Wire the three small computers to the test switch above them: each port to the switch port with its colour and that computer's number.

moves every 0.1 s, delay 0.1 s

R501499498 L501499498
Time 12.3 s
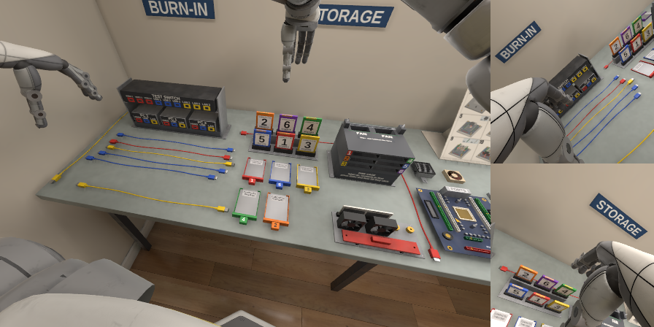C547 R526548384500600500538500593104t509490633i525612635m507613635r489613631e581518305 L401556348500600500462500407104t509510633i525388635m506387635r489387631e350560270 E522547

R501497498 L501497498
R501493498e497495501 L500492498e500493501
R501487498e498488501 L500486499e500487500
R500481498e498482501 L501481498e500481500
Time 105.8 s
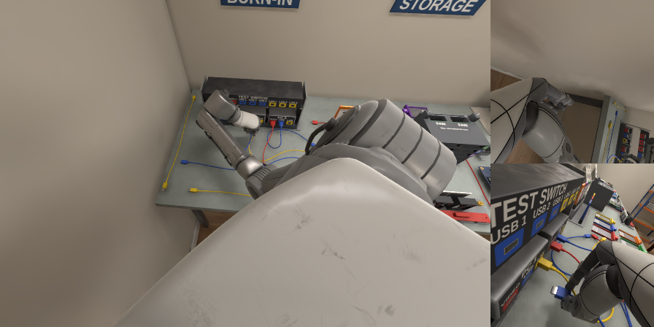C559 R504669398504598520599498488004t516536634i519563636m507549566r489547559e514632314 L430670218540485590556426462104t509510633i525388635m506387635r489387631e434592111 E453559

Rt503521493i504479492
R501500501t503521493m500500501
R502500508t503521493
R502499516t503521493
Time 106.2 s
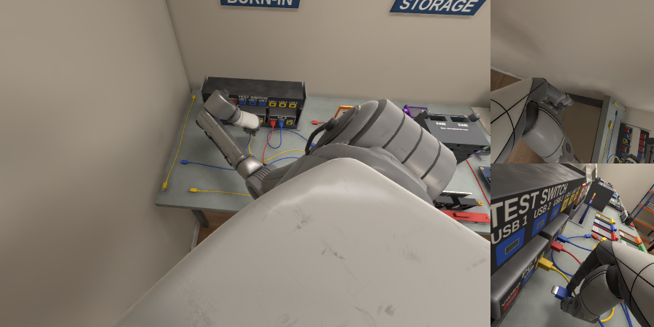C559 R504669398504598520599498489004t516536634i518563636m507549567r489547560e514632314 L430670218540485590556426462104t509510633i525388635m506387635r489387631e434592111 E453559

R502499519t502521493
R503499519501499500500t503521493
R503499515
R502499509500500500500
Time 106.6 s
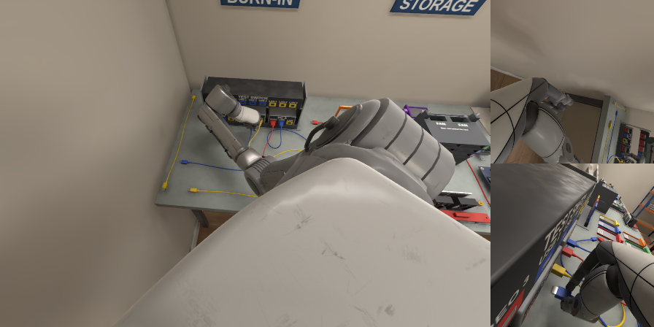C559 R505669406504598520599498489004t516536634i519563636m507549567r489547560e513629320 L430670218540485590556426462104t509510633i525388635m506387635r489387631e434592111 E453559

R502499505
R501499504
R501500504
R501500505t504523492i503477490
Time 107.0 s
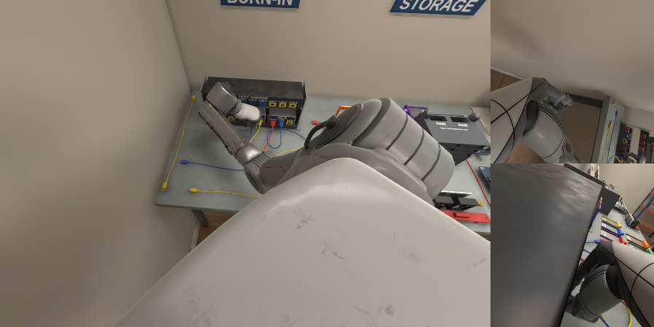C559 R505669409504598520599498489004t516536634i519563636m507549567r489547560e512628323 L430670218540485590556426462104t509510633i525388635m506387635r489387631e434592111 E453559

R501500506t504527489i504472487
R501500507t505531487i502468484
R501501507t506534484i501464480
R502501506t507538481i507461478
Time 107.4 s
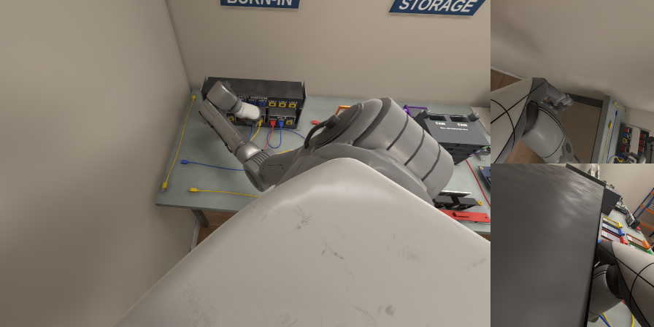C559 R505669411504598520599498489003t516537634i519563636m507549567r489547560e512627325 L430671218540484590556426462104t509510633i525388635m506387635r489387631e434592111 E453559

R502500506501500500500t507542477i509459475
R503500506t507542477
Rt507541478
R502501504t507541478
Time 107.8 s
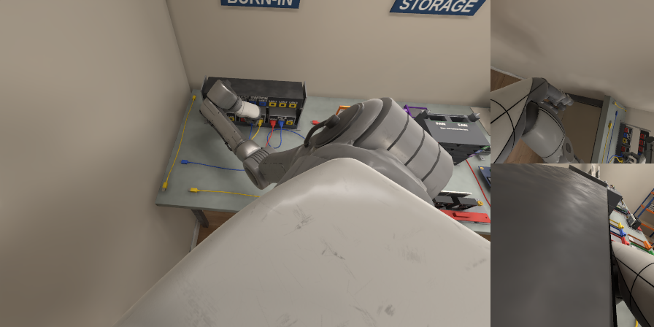C559 R505669413505598520599498489003t516537634i517563636m507549567r489547560e512626326 L430671218540484590556426462104t509510633i525388635m506387635r489387631e434592111 E453559

Rt507541478
Rt507540478
R503501504t508546473i511453469
Rt509551467i513449463
R504501505t509551466i513448461
R504501506t509551466
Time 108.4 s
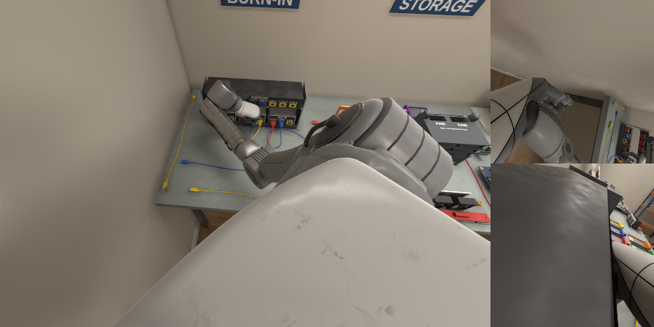C559 R505669413504598520599498489002t517538634i517564635m507549567r489547560e512626327 L430671219540484590556426462104t509510633i525388635m506387635r489387631e435592112 E453559

R504501506t509549467i514446461
Rt508549466i513446461
Rt508549466
Rt508549466
Rt508549467
R506500506t508548467
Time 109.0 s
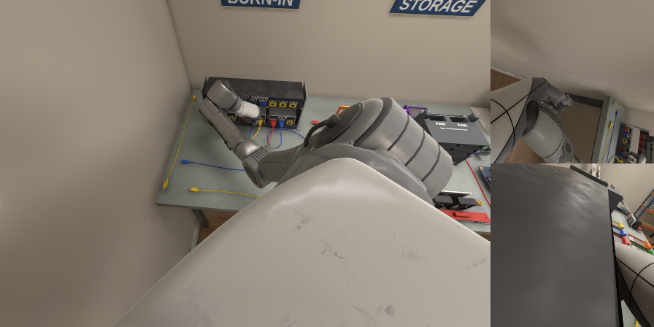C559 R505669413504598520599498489001t517541633i517566635m507549567r489547560e512626327 L431671219540484590556426462104t509510633i525388635m506387635r489387631e435592112 E453559

Rt508548467
Rt505539478i509455475
R505501502t502515495i503483495
R505500499t500500499i500501500
R505501499t500501500
R505500500t500502499i499503500
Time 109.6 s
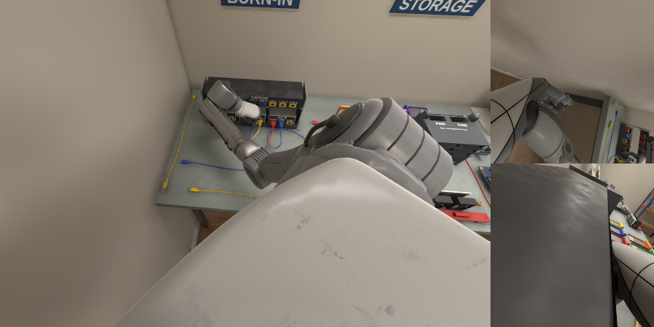C559 R505669413504598520599498489004t516537634i517565635m507549567r489547560e512626326 L431671219540484590556426462104t509510633i525388635m506387635r489387631e435592111 E453559

R505498498t501503499
R505496497t501503498i500503500
R504493496i500502500
R503490494t501506498
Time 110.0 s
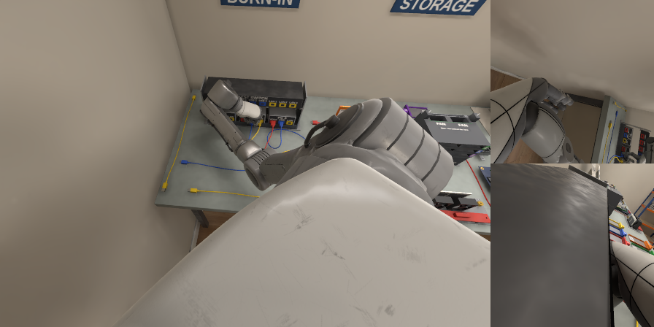C559 R506669412504598520599498489010t516533634i516568635m507549567r489547560e513626325 L430670218540485590556426462104t509510633i525388635m506387635r489387631e435592111 E453559

R502487492t501506498
R499486490500499500500t500498500i500501500m500499504r500498503
R490487486499496500500t499494501m500499506r500499505
R480489483499492500500t499493502m500497506r500499506
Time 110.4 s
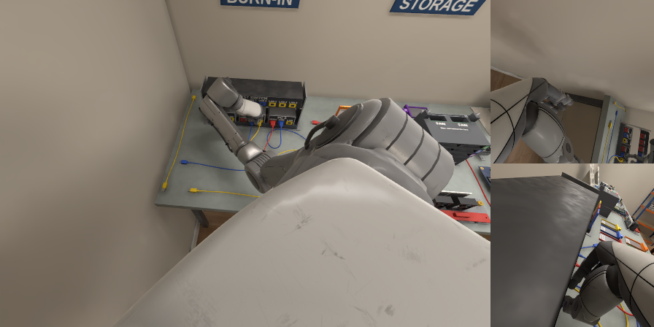C559 R506664409504598521599498490005t517538632i517570635m507549568r489547561e513628323 L430670218540485590556426462104t509510633i525388635m506387635r489387631e434592111 E453559

R475491481500488500500m499499506r500499506e501507485
R474494480500484500500m499501504r500499505
R474497480500482500500m500501505r500498504
R474500481499481501500m500500502r500499503
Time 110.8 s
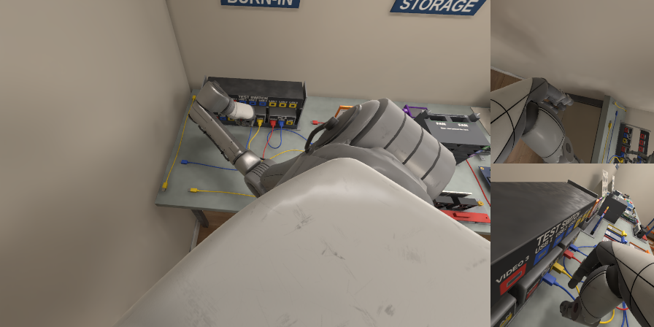C559 R495660401501598521600498507012t515531634i517571635m507547576r489545568e513631316 L430670218540485590556426462104t509510633i525388635m506387635r489387631e435592111 E453559

R473502482499481501500m500500502
R473503483500481500500m500500502
R472502483500482501500
R472503482499482501500e506504489
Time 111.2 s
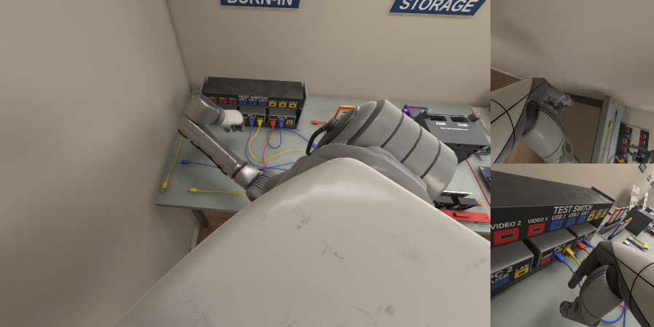C559 R483660393495598519593498536012t515531634i517571635m507547579r489544571e515634309 L430670218540485590556426462104t509510633i525388635m506387635r489387631e434592111 E453559

R473503482500481501500
R474503483500481501500
R473503483499482501500
R473503483499482500500
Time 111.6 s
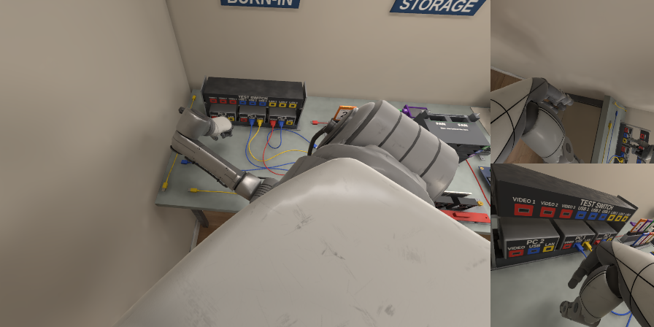C559 R470662385489598517579498561012t515531634i517571635m507547580r489544571e517636304 L430671218540485590556426462104t509510633i525388635m506387635r489387631e434592111 E453559

R473503483500481500500
R473502483500481501500e506502497
R473502483499482501500
R473503483499482501500
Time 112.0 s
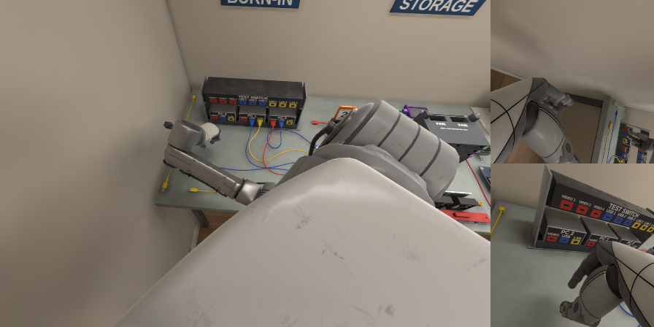C559 R457663377486598512559498581012t515531634i517571635m507547580r489544571e518637301 L430671218540484590556426462104t509510633i525388635m506387635r489387631e435592111 E453559

R473504484499481501500e510499510
R473506484500481501500e516497523
R475511485500482501500e517495527
R479515487499483501500e513495521
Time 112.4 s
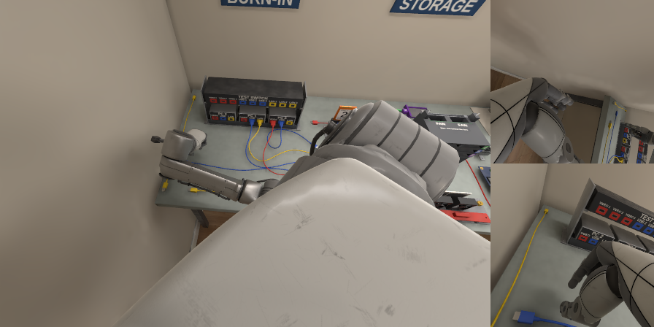C559 R444665370483598507534499594012t515531634i517571635m507547580r489544571e522636306 L430671218540484590556426462104t509510633i525388635m506387635r489387631e435592111 E453559

R488519492499487501500e509497510
R496520497499493501500e506500502
R500513499
hold
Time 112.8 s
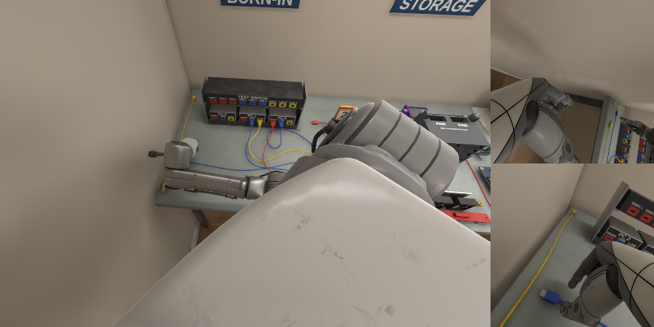C559 R437674365482598503515500599012t515531634i517571635m507547580r489544571e526635310 L430671218540485590556426462104t509510633i525388635m506387635r489387631e434592111 E453559

hold
hold
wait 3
R502499501
hold
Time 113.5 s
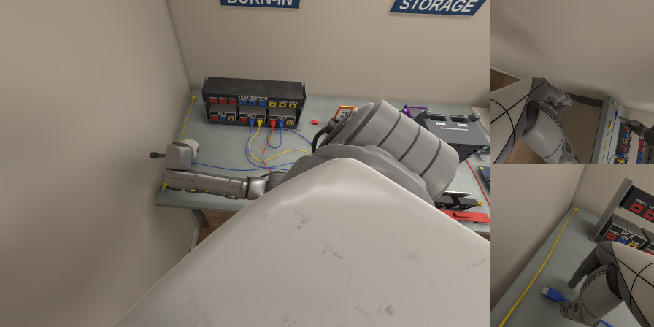C559 R437675365481598503515500599012t515531634i517571635m507547580r489544571e526635310 L430671218540485590556426462104t509510633i525388635m506387635r489387631e434592111 E453559

hold
hold
R495505501500498500500
R490510503500496500500
R492511502500497500500
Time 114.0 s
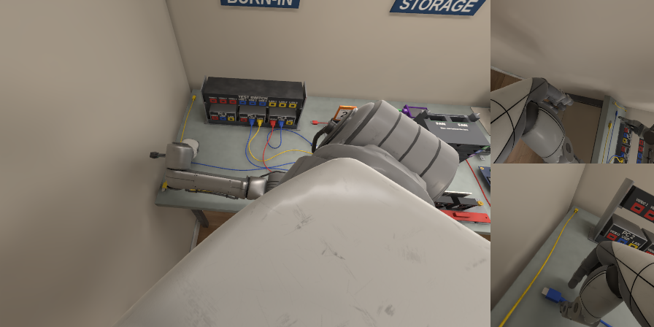C559 R436676366481598503514500599012t515531634i517571635m507547580r489544571e525635311 L430670218540485590556426462104t509510633i525388635m506387635r489387631e434592111 E453559

R497510501
R500507500
R501504500
hold
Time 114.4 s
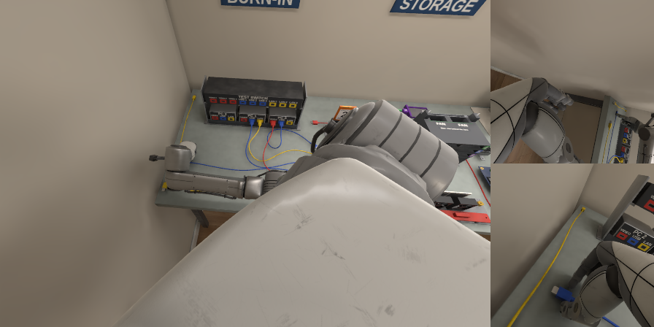C559 R434680366481598502511500599012t515531634i517571635m507547580r489544571e524635311 L430671218540485590556426462104t509510633i525388635m506387635r489387631e435592111 E453559

hold
hold
Rt501503501i500497501
hold
Rt501504500i500495500
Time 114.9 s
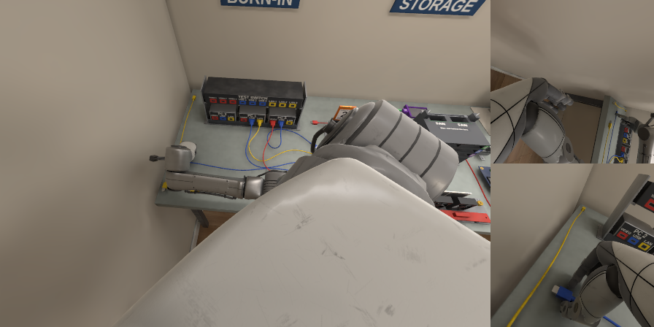C559 R433680366481598502511500599012t515531634i517570635m507547580r489544571e524635311 L430671218540485590556426462104t509510633i525388635m506387635r489387631e434592111 E453559

Rt501506500i501492500
Rt501506500i501493500
Ri501493500
Rt501510497i501490496
